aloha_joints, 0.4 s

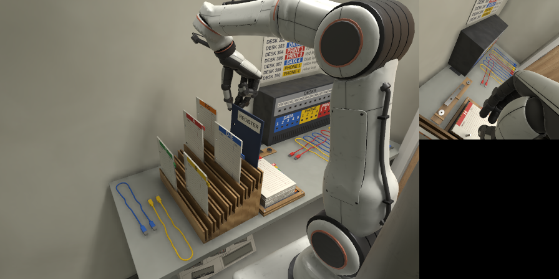R joints -5 7 90 -62 102 61, 580 -57 351, -3 12 -99, 9 -99 -12, 12, tips 21 50 176, 33 83 178, 9 84 178, -14 57 94, -30 56 84. Torso joints 503. Base. Camera -100 373 705, 76 -37 -53, -44 -90 -1
[-0.086, 0.128, 1.570, -1.081, 1.777, 1.062, 0.09, 0.021, 0.050, 0.176, 0.033, 0.083, 0.178, 0.009, 0.084, 0.178, -0.014, 0.057, 0.094, -0.030, 0.056, 0.084, 0.503, 0.000, 0.000, 0.000]

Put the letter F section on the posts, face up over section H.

[-0.315, 0.259, 1.383, -1.449, 2.069, 1.077, 0.09, 0.021, 0.050, 0.176, 0.033, 0.083, 0.178, 0.009, 0.084, 0.178, -0.014, 0.057, 0.093, -0.030, 0.056, 0.084, 0.503, 0.000, 0.000, 0.000]
